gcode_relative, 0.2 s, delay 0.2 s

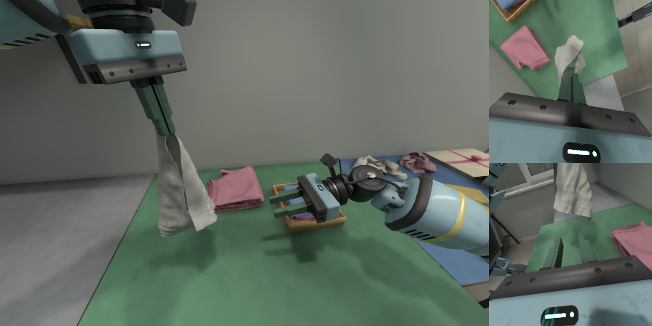R 479 -111 197, -2 97 -23, 100 2 -1, 30. L 487 96 401, 0 -9 -100, -77 64 -5, 2. Base. Head -6 34. Camera 223 -9 502, 82 -8 -56, -10 -100 0

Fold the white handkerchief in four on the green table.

T2 G91 G1 X5.0 Y-1.6 Z-0.6 A-1.6 B1.1 C5.9 S0.0
